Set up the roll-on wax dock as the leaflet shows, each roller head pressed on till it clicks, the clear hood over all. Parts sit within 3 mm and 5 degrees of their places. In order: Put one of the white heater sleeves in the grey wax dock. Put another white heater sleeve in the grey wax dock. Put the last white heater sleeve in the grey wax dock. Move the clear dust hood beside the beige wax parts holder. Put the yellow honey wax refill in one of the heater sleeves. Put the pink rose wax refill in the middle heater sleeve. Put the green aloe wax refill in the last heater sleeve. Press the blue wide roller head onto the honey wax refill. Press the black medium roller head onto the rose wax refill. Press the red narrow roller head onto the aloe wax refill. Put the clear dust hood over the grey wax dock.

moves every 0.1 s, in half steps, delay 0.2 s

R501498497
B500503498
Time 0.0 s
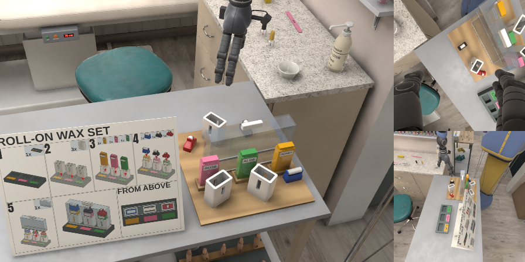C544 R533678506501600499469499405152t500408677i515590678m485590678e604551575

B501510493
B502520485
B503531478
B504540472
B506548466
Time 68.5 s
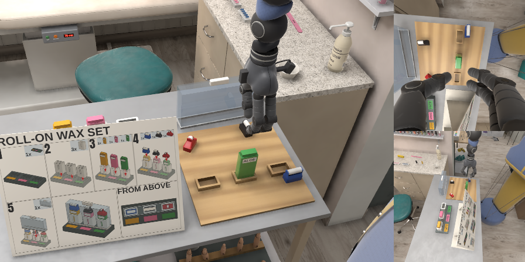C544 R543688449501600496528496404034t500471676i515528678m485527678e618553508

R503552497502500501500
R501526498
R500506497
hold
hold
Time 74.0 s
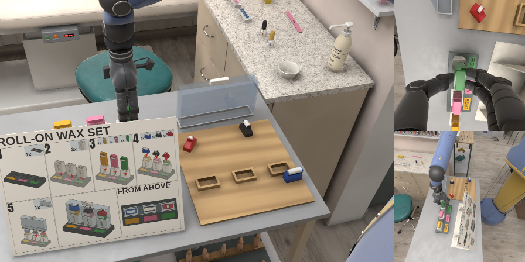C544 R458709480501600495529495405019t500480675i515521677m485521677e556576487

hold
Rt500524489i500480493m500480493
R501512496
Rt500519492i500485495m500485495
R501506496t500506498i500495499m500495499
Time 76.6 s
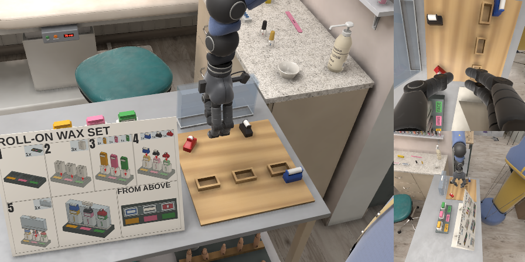C544 R526704462501600496531496405026t500475677i515523678m485523678e609566509

R615516468e588516515
R615514468e589520511
R618516468500498497500e593522509
R615518468
R608522470e610558505
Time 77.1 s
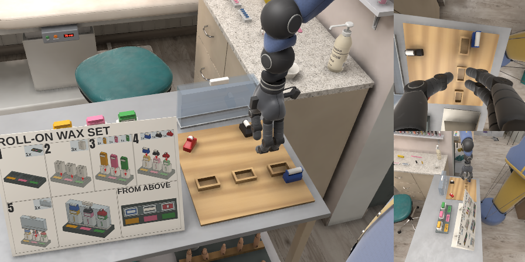C544 R559709454501600496532496405026t500475677i515523678m485523678e633570512

R593530475e602566501
R558540485e562562499
R521540491e533560499
R501524496e517540502
hold
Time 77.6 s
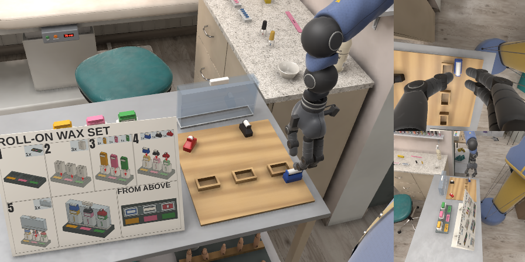C544 R579718449502600496532495405026t500475677i515523678m485523678e652586513

hold
R501496496
hold
hold
R502522501502500501500
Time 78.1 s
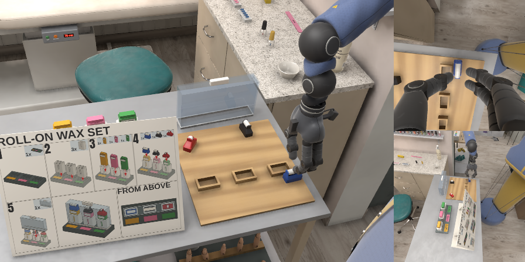C544 R579719449502600496532495405026t500475677i515523678m485523678e652587513

R502544504
R503550503
R500542500
R501524496500500503500
R500504497
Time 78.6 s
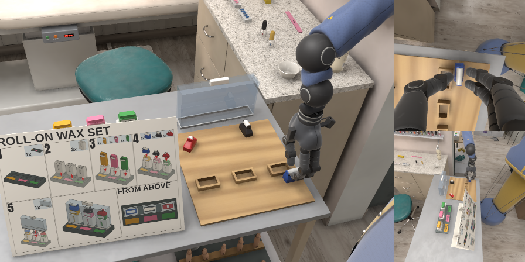C544 R579729450502600496532496405026t500475677i515523678m485523678e652594513

hold
Rt500504500i500496500m500497501
Rt500505500i500495500m500496501
R500500497t500505500i500495500m500496500
Rt500501500i500499500m500498500
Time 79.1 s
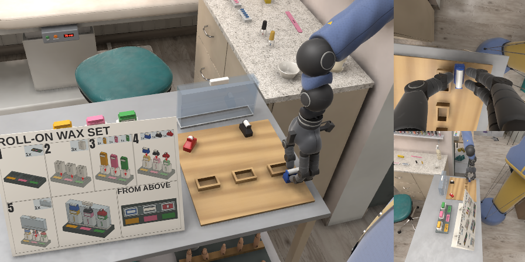C544 R579730450500600496532496405019t500479677i515520678m485521678e653595512

Rt500503499i500497499m500497499
Rt500506498i500495499m500495499
Rt500508497i500494498m500493498
hold
Rt500507497i500495498
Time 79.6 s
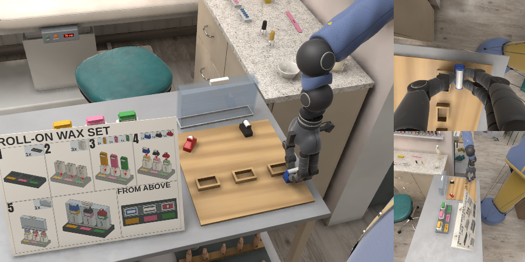C544 R579731450500600496532496405014t500481676i515518678m485518678e653595512

Rt500507498
R498496496
R496498486
R494498476e483500501
R495498472
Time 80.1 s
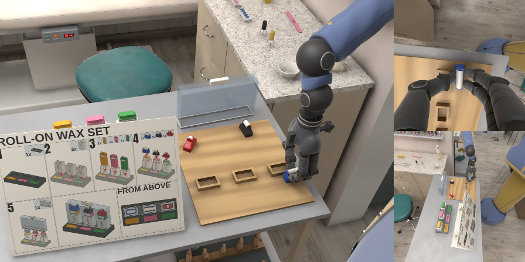C544 R579730449500600496532496405013t500482676i515517678m485518678e652595512

R494496471
R497498470
R495498472
R494498473
R494498473t500505498i500496499m500496499
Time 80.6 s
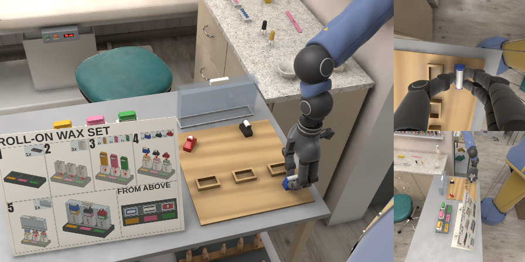C544 R577731442500600496532496405013t500482676i515517678m485518678e645596513

Rt500502500i500499500m500499500
R498496493t500499500i500501500m500501500
Rt500498500i500502500m500502500
Rt500497500i500503500m500503500
Rt500496500i500504500m500505500
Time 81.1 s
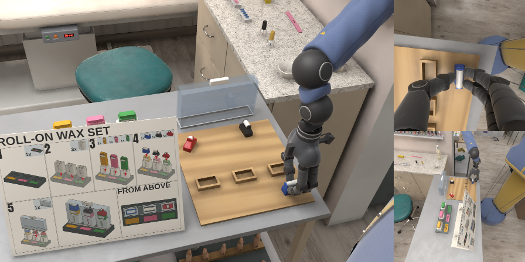C544 R576730439500600496532496405016t500480677i515519678m485519678e641597513

R500498497t500491500i500508500m500508500
hold
hold
hold
Ri500501500
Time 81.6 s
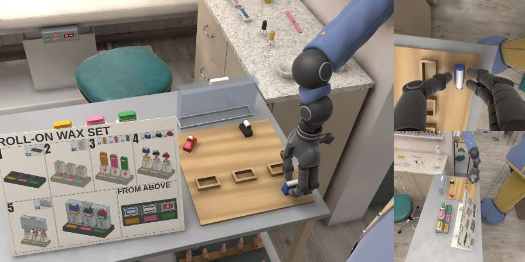C544 R576730439500600496532496405033t500471677i515527678m485527678e641597513

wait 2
R501510496501498498500
R500520494501496498500t500504500i500496500m500495500
R498516496t500511500i500489500m500489500
R500506497t500510497i500492498m500492498
Rt500502500i500498500m500497500
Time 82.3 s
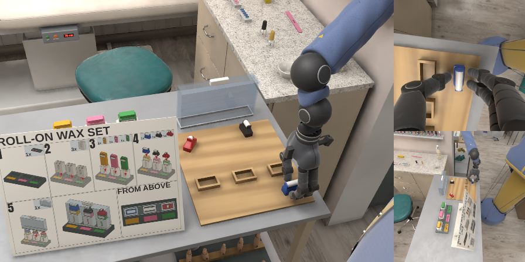C544 R576734439501600496534496406027t500474677i515524678m485524678e640600513

Rt500510496i500493497m500492497
Rt500526490i500480493m500480493
R498492499t500539479i500469486m500469486
R494470500t500540477i500467485m500467484e504474501
R485448502
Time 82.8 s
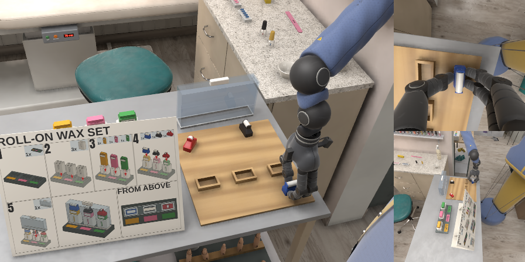C544 R577734439501600496534496406019t500479676i515521677m485521678e640600513

R449442516
R411448532t500538478
R387452542501502498500
R384456545e432460496
R383456544500502500500e434460493
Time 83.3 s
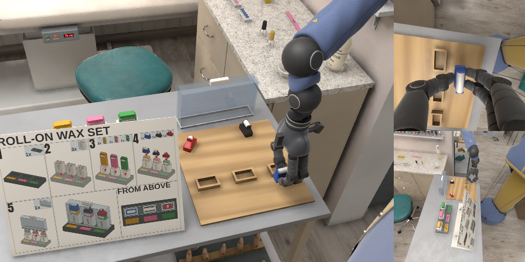C544 R563722444501600497534496406019t500480675i515521677m485521678e630589513

R385456543e438464492
R388458543500502500500e440474490
R385456543502502501500e438474489
R385460541502502501500e435478486
R382458538e426476481
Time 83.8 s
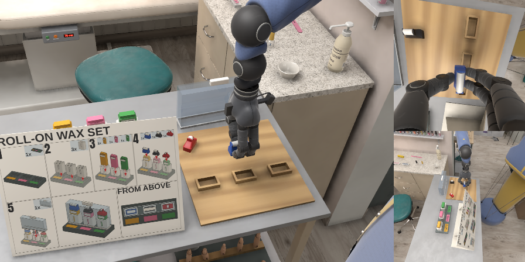C544 R531711457502600496532496405019t500480675i515521677m485521678e610579511

R380460534502502501500e422480477
R379462530e417486473
R377468523e411494468
R374470517502502501500e404492461
R372474510e399496455
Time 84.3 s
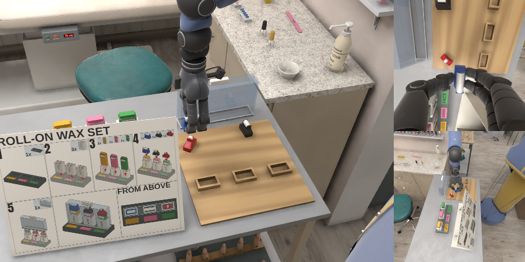C544 R498701468502600496531496405019t500480675i515521677m485521678e588574504

R371474505e400500450
R374480499e398504443
R372482495503502503500e395504435
R373486488e388512424
R373486485502502501500e386516414
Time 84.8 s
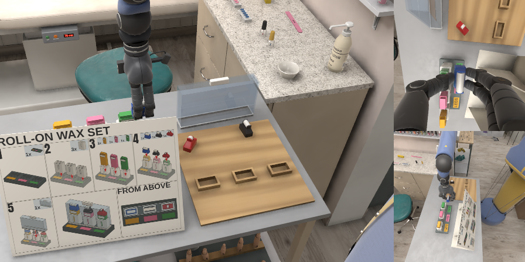C544 R463695471502600496530496405019t500480675i515521677m485521678e559572489

R376490485e390520407
R381490484503502503500e392524398
R394496485e401526395
R410500488
R426510491
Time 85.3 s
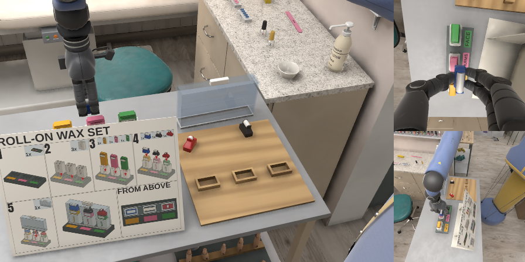C544 R429692468502600496528495404019t500480675i515521677m485521678e530576463

R454526492502502501500
R483540496
R500530500
R504510498
hold
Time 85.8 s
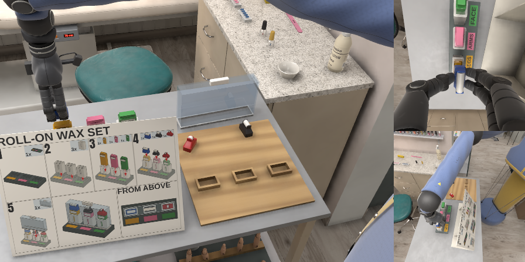C544 R415698467502600496527496404019t500480675i515521677m485521678e519585448

hold
hold
hold
R504500495
hold
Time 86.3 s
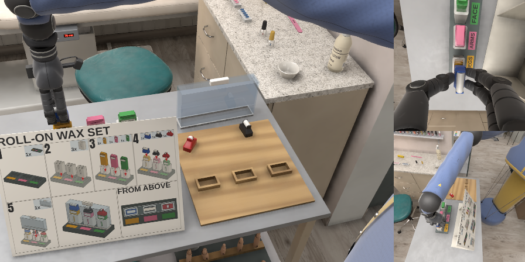C544 R415699467501600497527496404019t500480675i515521677m485521678e519585449

R505498497
hold
hold
hold
R503508500499498502500
